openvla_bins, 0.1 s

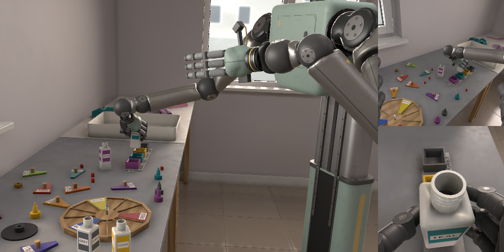R -239 38 1776, 11 48 87, 99 -3 -10, 38, tips 0 -28 144, 23 29 147, 0 27 146, -23 26 146. L 60 -166 1065, -64 -4 76, 76 -16 63, 126, tips 0 76 145, 23 -74 147, 0 -74 147, -23 -74 147. Base. Camera 585, 4 -97 -23

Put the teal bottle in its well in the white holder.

128 128 129 130 129 128 46 128 128 128 128 128 128 128 128 128 128 128 128 128 128 128 128 128 128 255 128 128 128 128 128 128 128 128 128 128 128 128 128 128 128
